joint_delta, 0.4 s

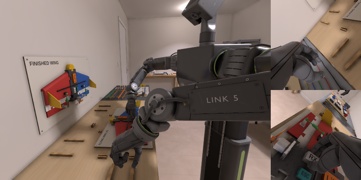R joints 89 76 -123 121 101 -31 -46, 365 -232 54, -2 0 -100, 28 96 0, 16, tips 12 23 104, 20 51 106, 5 52 105, -8 34 50, -18 34 45. L joints 105 76 -121 124 63 -42 35, 462 259 151, 0 0 -100, -90 43 0, 22, tips 13 -22 104, 20 -56 105, 6 -56 105, -8 -34 55, -18 -33 50. Torso joints 787. Base. Camera 489 564 426, -17 -96 -23, -98 18 -3

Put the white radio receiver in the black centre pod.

R493494499494500508494485t501508498i499497499m501497499r500500500l500500500 L500500500499501500499501t500500500i500499500r500500500l500500500 B500500500
